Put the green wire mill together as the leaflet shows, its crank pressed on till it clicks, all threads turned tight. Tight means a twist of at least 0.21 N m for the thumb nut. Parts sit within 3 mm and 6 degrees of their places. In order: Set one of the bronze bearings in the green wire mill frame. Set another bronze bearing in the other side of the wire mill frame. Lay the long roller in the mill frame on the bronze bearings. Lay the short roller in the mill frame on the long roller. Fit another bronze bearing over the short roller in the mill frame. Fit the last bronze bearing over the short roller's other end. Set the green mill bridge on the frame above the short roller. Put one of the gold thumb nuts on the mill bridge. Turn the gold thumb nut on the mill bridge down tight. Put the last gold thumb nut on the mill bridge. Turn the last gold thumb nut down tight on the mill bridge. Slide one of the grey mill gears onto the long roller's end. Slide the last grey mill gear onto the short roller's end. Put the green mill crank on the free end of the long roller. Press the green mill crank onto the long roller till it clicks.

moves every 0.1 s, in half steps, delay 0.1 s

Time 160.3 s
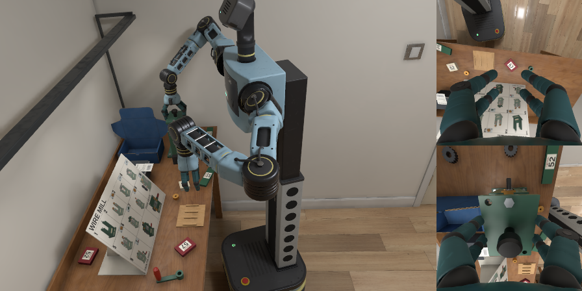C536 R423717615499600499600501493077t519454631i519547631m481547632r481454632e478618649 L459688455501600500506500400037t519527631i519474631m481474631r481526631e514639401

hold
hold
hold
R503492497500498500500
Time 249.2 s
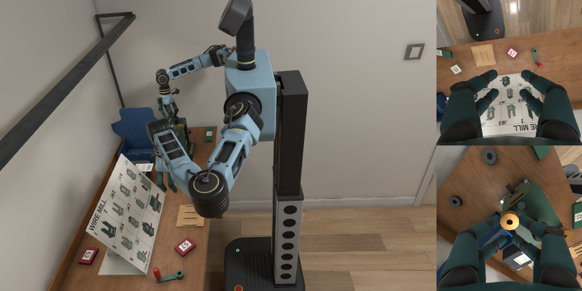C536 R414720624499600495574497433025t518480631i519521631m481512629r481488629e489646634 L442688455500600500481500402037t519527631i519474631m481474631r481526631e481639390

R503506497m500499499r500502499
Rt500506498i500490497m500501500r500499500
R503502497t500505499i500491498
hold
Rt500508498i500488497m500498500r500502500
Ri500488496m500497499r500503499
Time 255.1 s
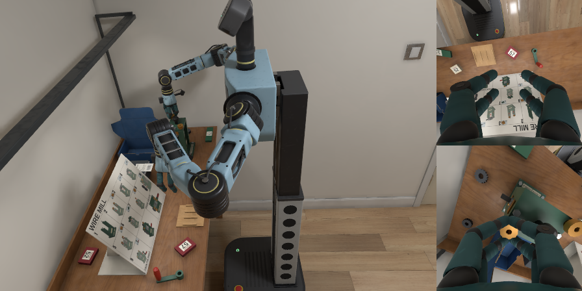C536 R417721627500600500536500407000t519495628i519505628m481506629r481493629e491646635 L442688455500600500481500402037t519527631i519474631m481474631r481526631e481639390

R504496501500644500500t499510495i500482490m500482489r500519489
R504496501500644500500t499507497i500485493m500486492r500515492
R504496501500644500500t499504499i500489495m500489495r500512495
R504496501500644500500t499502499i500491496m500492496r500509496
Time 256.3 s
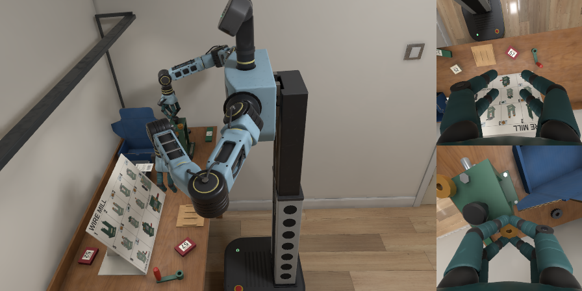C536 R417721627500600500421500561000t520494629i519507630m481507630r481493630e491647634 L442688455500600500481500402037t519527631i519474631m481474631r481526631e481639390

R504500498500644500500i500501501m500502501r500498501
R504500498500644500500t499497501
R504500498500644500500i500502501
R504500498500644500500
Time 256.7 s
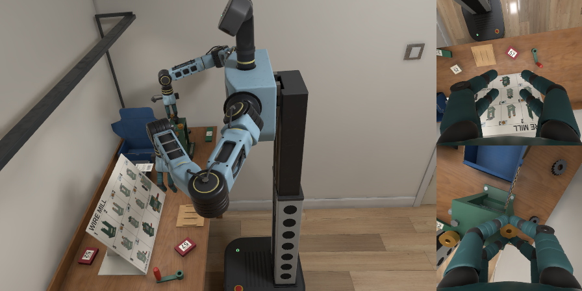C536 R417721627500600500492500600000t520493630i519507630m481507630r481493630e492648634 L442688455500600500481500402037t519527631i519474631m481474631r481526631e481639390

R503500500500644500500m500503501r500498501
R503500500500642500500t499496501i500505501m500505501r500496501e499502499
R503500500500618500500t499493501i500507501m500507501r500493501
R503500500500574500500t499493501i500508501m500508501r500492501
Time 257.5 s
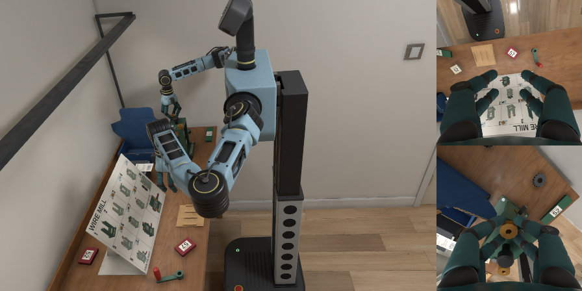C536 R417722627500600500583500556016t518484631i519516631m481516631r481483631e492649634 L442688455500600500481500402037t519527631i519474631m481474631r481526631e481639390

R501496499i500499500m500499500r500501500
R501490499
R503484500500492500500r500501500
R503482500500454500500i500499500
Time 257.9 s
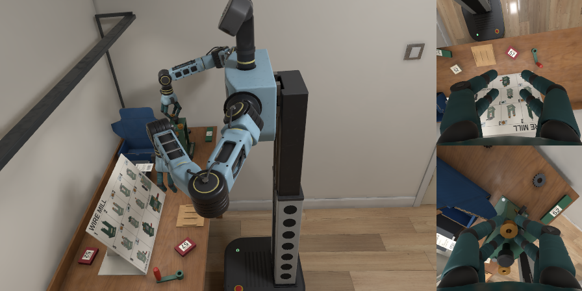C536 R417721627500600500583500556016t519484631i519516631m481516631r481484631e492649634 L442688455500600500481500402037t519527631i519474631m481474631r481526631e481639390

R504484498500410500500
R504490498500376500500
R501496499500360500500
R501500499500356500500
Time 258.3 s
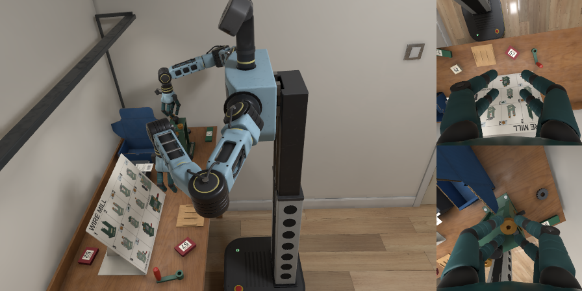C536 R417719627500600500546500589015t519484631i519516631m481516631r481484631e492648635 L442688455500600500481500402037t519527631i519474631m481474631r481526631e481639390

R501502499500356500500
R501502499499358501500
R503500500499358501500
R503498500500356500500
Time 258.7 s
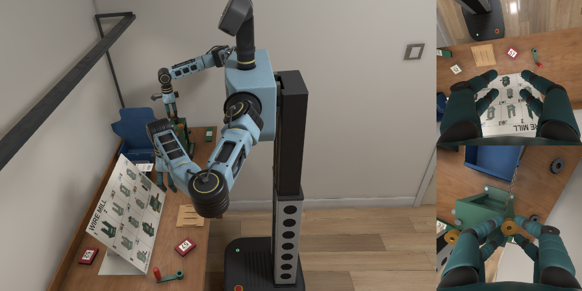C536 R417719627500600500456500590015t519484631i519515631m481516631r481484631e492648634 L442688455500600500481500402037t519527631i519474631m481474631r481526631e481639390

R503498500500356500500e494494500
R501498499500356500500
R501500499500356500500
R501498499500356500500
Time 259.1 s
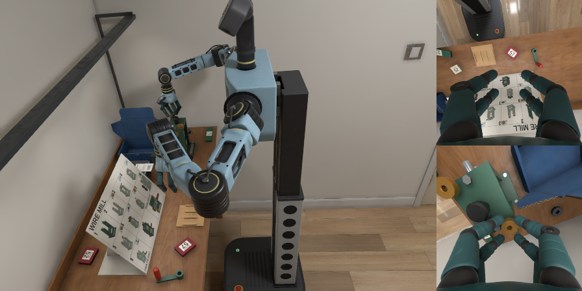C536 R417719627500600500407500537015t519484631i519515631m481516631r481484631e492647635 L442688455500600500481500402037t519527631i519474631m481474631r481526631e481639390

R503498500500356500500
R503498500499358501500
R503498500499358501500
R501500499500358500500
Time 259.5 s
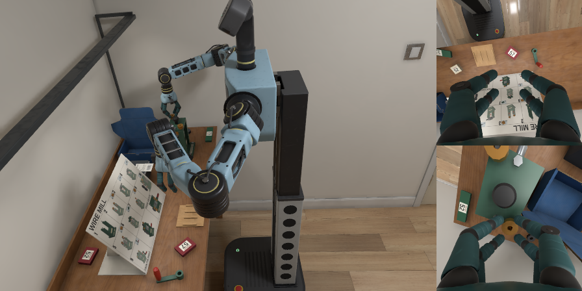C536 R417719627500600500410500456015t519484631i519515631m481516631r481484631e492646635 L442688455500600500481500402037t519527631i519474631m481474631r481526631e481639390

R501500499500356500500
R501500499500356500500
R501498499500356500500
R503496497501356501500e499492501
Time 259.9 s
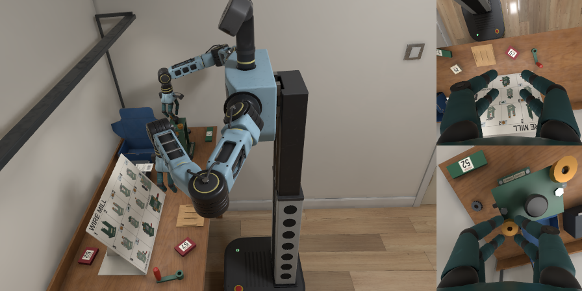C536 R417719627501600500472500404015t519484631i519515631m481516631r481484631e491647635 L442688455500600500481500402037t519527631i519474631m481474631r481526631e481639390

R504496498501356501500
R503496500500356500500
R503498500500358500500
R501502499500358500500
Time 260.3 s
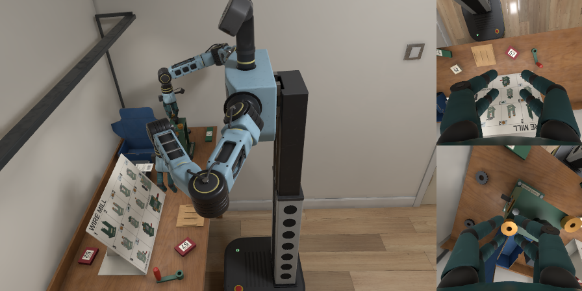C536 R417719627500600500552500415015t519484631i519515631m481516631r481484631e491645635 L442688455500600500481500402037t519527631i519474631m481474631r481526631e481639390

R501508499500364500500t500505500i500495500m500495500r500504500
R503512500500402500500
R503514500500454500500t500505500m500495500r500504500
R504510498500528500500t500502499i500496499m500496499r500504499
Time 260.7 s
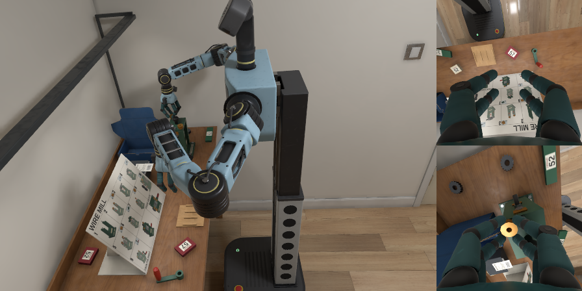C536 R417721627501600500595499470007t519489631i519511631m481512631r481487631e491646635 L442688455500600500481500402037t519527631i519474631m481474631r481526631e481639390

R504506498500588500500t500507497i500488495m500487495r500512495
R503502500500626500500t500511495i500483491m500482491r500517492
R503500500500640500500t500512495i500484492m500482491r500517492
R503498500500642500500t500511495i500485492m500483491r500517492e497498500
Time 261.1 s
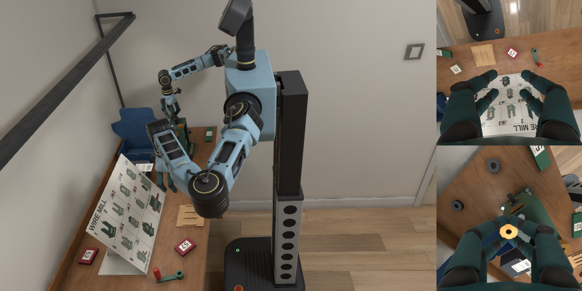C536 R417722627501600500571499429000t519491630i519507629m481508630r481491629e491647634 L442688455500600500481500402037t519527631i519474631m481474631r481526631e481639390

R503498500500642500500t500510495i500483491m500481490r500518491
R501498501500644500500i500484492m500482491r500517492
R504498501500644500500t499508496i500486493m500484492r500515493
R504498501500644500500t499505498i500489495m500487494r500512494
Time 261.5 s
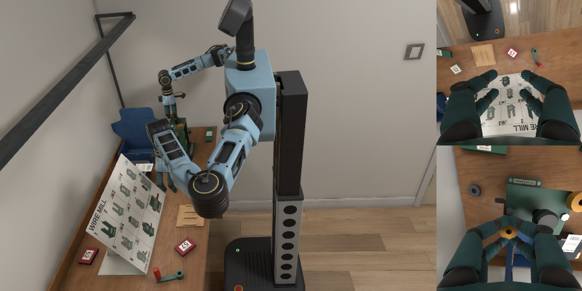C536 R417722627500600500496500400000t520495628i519504628m481507630r481493629e491647635 L442688455500600500481500402037t519527631i519474631m481474631r481526631e481640390

R504498501500644500500t499504499i500491496m500489495r500510496
R504498501501644499500t499503499i500492496m500490495r500509496
R504498501500644500500t499502500i500493497m500491496r500508497
R504498501500644500500t499501500i500496498m500494497r500505498
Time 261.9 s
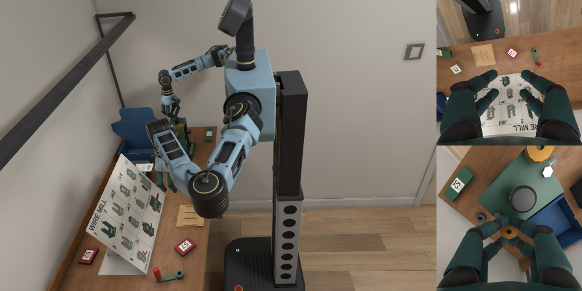C536 R417722627500600500423500436000t519495629i519505629m481507630r481493629e491647635 L442688455500600500481500402037t519527631i519474631m481474631r481526631e481639390

R504498501500644500500t499500500i500498499m500496498r500503499
R504498501499644499500t499499501i500499500m500497499r500502500e496500499
R506498500499644499500t499498501i500500501m500498499r500501500
R506498500500644500500t499498501i500501500m500498500r500501500
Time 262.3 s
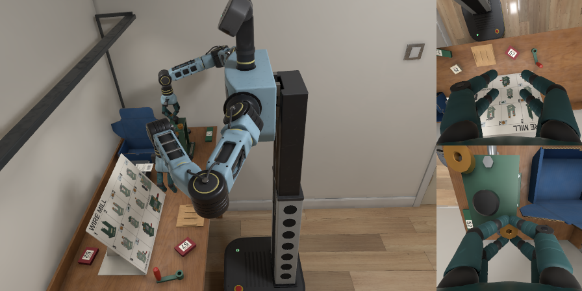C536 R417722627500600500401500514000t519494630i519507630m481509630r481492630e491648634 L442688455500600500481500402037t519527631i519474631m481474631r481526631e481640390

R506500500500644500500t499498501i500501500m500499500r500501500
R504500501500642500500r500499500
R504500501500642500500t499497501i500501500
R504500498500644500500m500499500
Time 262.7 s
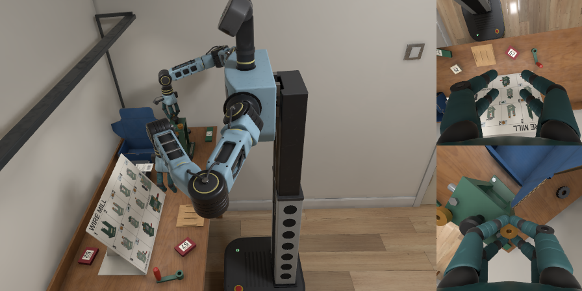C536 R417722627500600500444500583000t519493630i519507630m481509631r481492630e492648634 L442688455500600500481500402037t519527631i519474631m481474631r481526631e481640390

R504500498500644500500
R504500498500644500500i500502501
R504500498500644500500e499502499
R504500498500644500500t499497501i500503501m500501500r500498501
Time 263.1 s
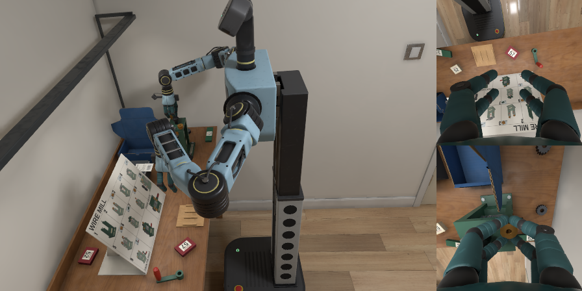C536 R417722627500600500523500597000t519492630i519507630m481509631r481491630e492649634 L442688455500600500481500402037t519527631i519474631m481474631r481526631e481640390

R504500498500636500500t499494501i500506501m500504500r500496501
R504500498500596500500t499492501i500508501m500506500r500494501
R503500497500552500500t499492501i500508501m500506500r500494501
Rt499493501i500506501r500493501
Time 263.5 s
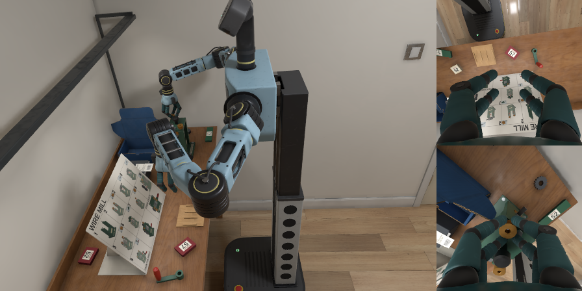C536 R418722627500600500582500557010t519487631i519513631m481514631r481490630e492649634 L442688455500600500481500402037t519527631i519474631m481474631r481526631e481639390

Rt499495501i500502500m500502500r500492501
Rr500494501
Rt500499500r500499500
R503492500500500500500t500502500r500501500
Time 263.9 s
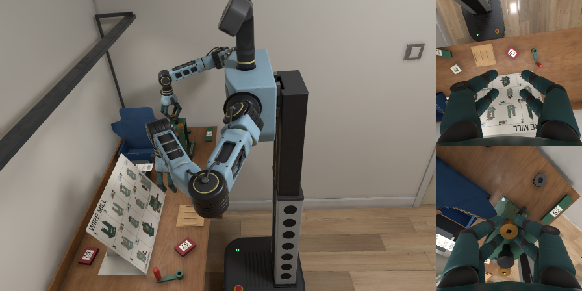C536 R417722627500600500583500556017t518482631i519516631m481516631r481483631e492649634 L442688455500600500481500402037t519527631i519474631m481474631r481526631e481640390

R504486501r500502500
R503482500500476500500
R503484500500430500500
R501488499500390500500
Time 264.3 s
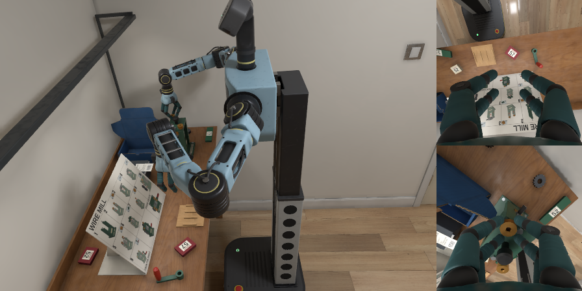C536 R417720627500600500579500561015t518484631i519515631m481516631r481484631e492649634 L442688455500600500481500402037t519527631i519474631m481474631r481526631e481639390

R501492499500366500500
R501496499500360500500
R503500500500356500500
R503502500500356500500
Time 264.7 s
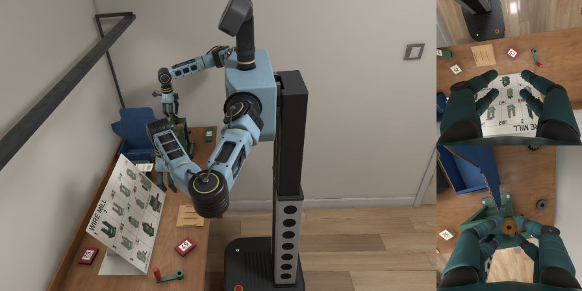C536 R417719627500600500506500600015t518484631i519515631m481516631r481484631e492648634 L442688455500600500481500402037t519527631i519474631m481474631r481526631e481639390

R503502500499356501500e496492502
R501500499499358501500
R501500499500358500500
R501498499500356500500
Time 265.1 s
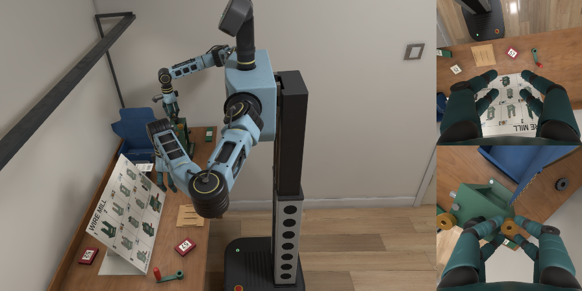C536 R417719627500600500438500578015t518485631i519515631m481516631r481484631e492647635 L442688455500600500481500402037t519527631i519474631m481474631r481526631e481640390

R503500500500356500500
R503498500500356500500
R503498500500356500500
R501498499500356500500
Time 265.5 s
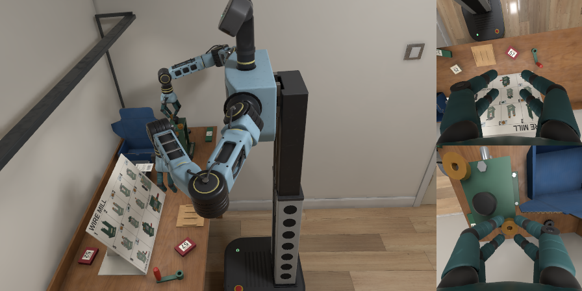C536 R417719627500600500400500507015t518485631i519515631m481516631r481484631e492647635 L442688455500600500481500402037t519527631i519474631m481474631r481526631e481640390

R501500499500358500500
R503500497500358500500
R501498499499356501500
R501498499499356501500
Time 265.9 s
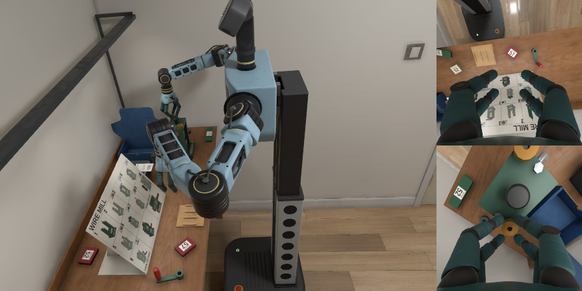C536 R417720627500600500428500431015t518485631i519515631m481516631r481484631e491647635 L442688455500600500481500402037t519527631i519474631m481474631r481526631e481640390

R503498500500356500500
R503498500501358501500e494492500
R503496500501356501500
R501496499500356500500
